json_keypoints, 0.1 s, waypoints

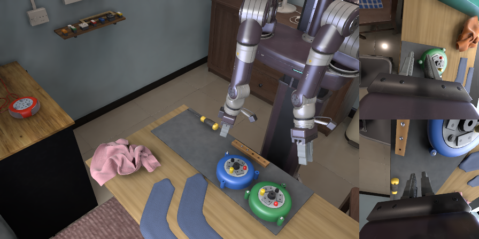R 393 -55 115, 8 -11 -99, 88 47 1, 16. L 329 267 168, 26 45 -85, 96 -6 26, 29. Base. Camera 1125 474 976, -50 -55 -67, -74 67 0
{"right": {"points": [383.5, -41.4, 234.0, 377.0, -63.5, 114.9, 408.4, -46.7, 115.4]}, "left": {"points": [297.9, 212.9, 269.9, 352.6, 266.0, 174.0, 305.0, 268.7, 161.1]}, "base": [0.0, 0.0, 0.000]}

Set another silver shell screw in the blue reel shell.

{"right": {"points": [367.0, -51.2, 233.0, 367.3, -82.8, 115.9, 391.2, -57.1, 114.3]}, "left": {"points": [297.7, 212.5, 270.2, 352.5, 265.6, 174.3, 304.8, 268.3, 161.3]}, "base": [0.7, -0.1, 0.000]}
